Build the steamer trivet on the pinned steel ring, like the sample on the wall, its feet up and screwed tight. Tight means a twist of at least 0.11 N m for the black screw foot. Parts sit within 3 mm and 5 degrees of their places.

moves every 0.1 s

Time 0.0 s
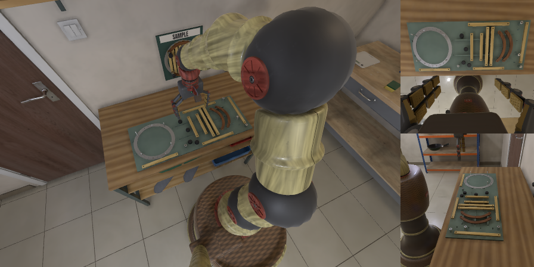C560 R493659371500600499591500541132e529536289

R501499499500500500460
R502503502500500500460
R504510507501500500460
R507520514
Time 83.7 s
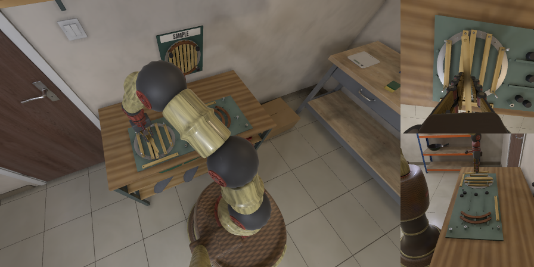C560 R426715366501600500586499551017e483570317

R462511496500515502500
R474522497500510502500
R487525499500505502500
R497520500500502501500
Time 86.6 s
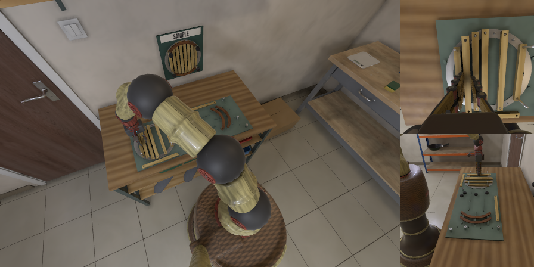C560 R416726366500600500592500539017e473581319

R501505500
R501503500
R501502499
R501502499
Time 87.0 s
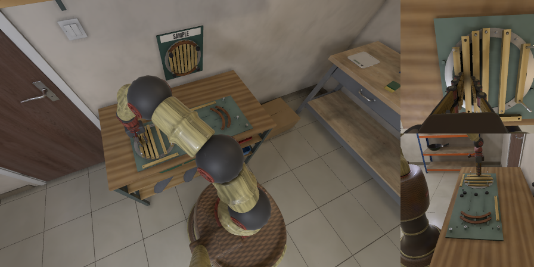C560 R417729366500600500592500539017e473582320

R501501500
R501500500
hold
hold
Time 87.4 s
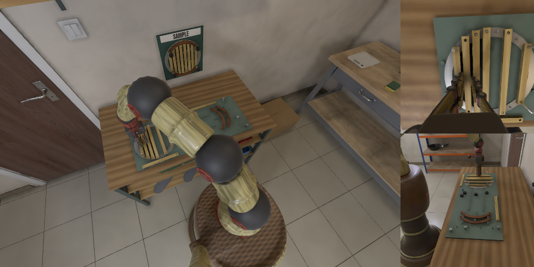C560 R416730366500600500592500539017e472583320

R501498499500500500510
R501498499500500500506
hold
Re495499505
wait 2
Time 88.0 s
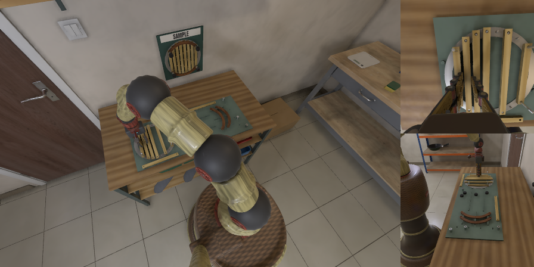C560 R416730366500600500592500539023e472582320

hold
hold
R502488500
R503478501
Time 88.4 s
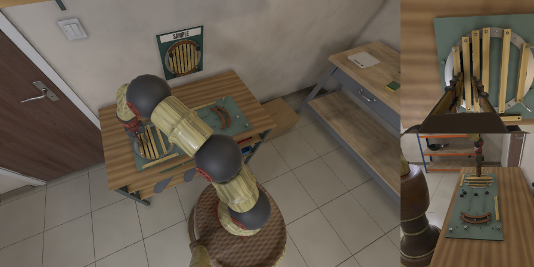C560 R417727366500600500592500539023e473582320

R508468506500497501500
R516467511500494500500
R524474519500489500500
R530486525500484499500
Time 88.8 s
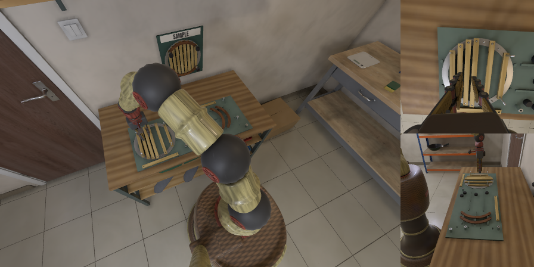C560 R423716372499600500587500550023e479574320

R535496528500482499500
R536498530500481500500
R537498530500481500500
R537498530501481499500
